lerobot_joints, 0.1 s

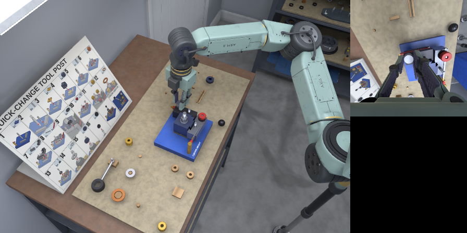R joints 57 112 -82 99 -67 94 143, 716 -36 114, 0 0 -100, -99 15 0, 23. Torso joints 584. Base. Camera 421 551 906, 28 -53 -80, -87 -48 1
{"j1.pos": 57.3, "j2.pos": 112.0, "j3.pos": -82.1, "j4.pos": 98.8, "j5.pos": -66.9, "j6.pos": 93.9, "j7.pos": 142.6, "grip.pos": 19, "t1.pos": 583.5, "forward.pos": 0.0, "left.pos": 0.0, "turn_left.pos": 0.0}

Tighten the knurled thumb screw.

{"j1.pos": 57.5, "j2.pos": 113.9, "j3.pos": -83.8, "j4.pos": 98.7, "j5.pos": -65.4, "j6.pos": 91.9, "j7.pos": 156.9, "grip.pos": 11, "t1.pos": 583.4, "forward.pos": 0.0, "left.pos": 0.0, "turn_left.pos": 0.0}
